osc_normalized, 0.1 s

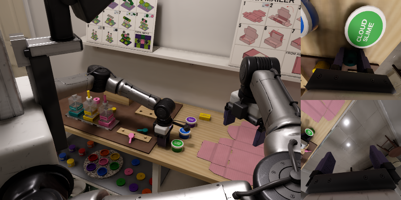R 560 -187 327, 0 0 -100, 0 -100 0, 94. L 552 187 16, 0 0 -100, -83 -56 0, 35. Base. Camera 70 -513 728, 44 74 -51, 87 -50 1

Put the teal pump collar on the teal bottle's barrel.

[0.000, 0.000, 0.000, 0.000, 0.000, 0.000, -1.00, 0.000, 0.000, 0.000, 0.000, 0.000, 0.000, 0.36, 0.000, 0.000, 0.000]
